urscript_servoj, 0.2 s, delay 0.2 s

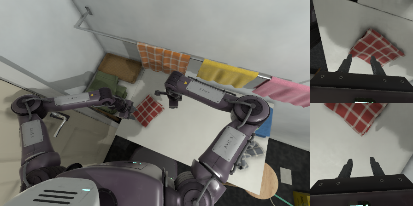R joints 95 41 -110 102 -72 0 60, 469 -185 167, 0 0 -100, 100 0 0, 48. L joints 88 36 -115 106 -50 2 57, 408 67 108, -7 -30 -95, 98 -18 -2, 51. Torso joints 821. Base. Camera 192 -157 988, 32 10 -94, 4 -100 -9
servoj([1.6667, 0.7229, -1.9275, 1.7797, -1.2639, 0.0028, 1.0435]) # right
rq_move(144) # right
servoj([1.5360, 0.6362, -2.0129, 1.8448, -0.8762, 0.0367, 0.9901]) # left
rq_move(138) # left
set_torso([0.821])
set_base([0.000, 0.000, 0.0000])

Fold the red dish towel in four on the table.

servoj([1.6674, 0.7238, -1.9271, 1.7810, -1.2644, 0.0031, 1.0440]) # right
servoj([1.5109, 0.5084, -2.0660, 1.6773, -0.8224, 0.1974, 0.7123]) # left
rq_move(136) # left
set_base([0.000, 0.000, -0.0001])
